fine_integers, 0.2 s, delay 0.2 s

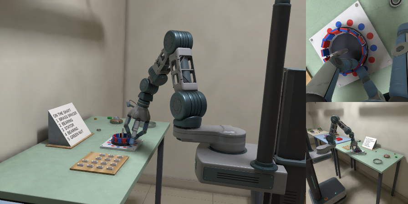R 507 -168 47, 27 7 -96, -93 -24 -27, 2, tips 0 -10 157, 112 0 148, 0 11 156, -102 0 153. Base. Camera 106 1176 456, 22 -96 -16, -97 -23 5
50693,-16808,4740,-23062,17796,-2526,198,0,-1007,15723,11191,0,14824,0,1091,15618,-10220,0,15320,0,0,0

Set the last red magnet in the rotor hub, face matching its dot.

50728,-16765,4669,-23069,17808,-2526,727,0,-1342,15730,11211,0,14782,0,1425,15614,-10229,0,15312,12,0,2
